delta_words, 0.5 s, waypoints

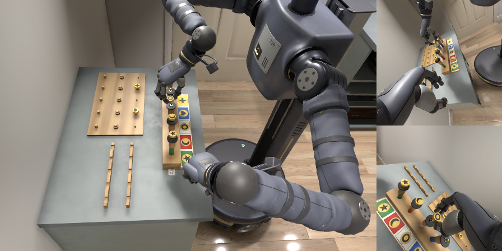R -5 668 664, 0 100 0, -91 0 -41, 17, tips 15 31 124, 24 63 126, 7 63 125, -10 43 56, -22 42 51. L 90 625 330, 0 100 0, 41 0 -91, 31, tips 15 -24 124, 24 -70 125, 6 -70 125, -10 -40 66, -21 -39 60. Base. Camera 829, 6 77 63, 100 -8 0

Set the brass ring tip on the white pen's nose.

R right 3 down 5 away 1 tipaway 1 close 16t501511497i499493498m499494498r500500500l500500500 L right 0 close 1t501500500i500500500m500500500r500500499l501499499 B500500500
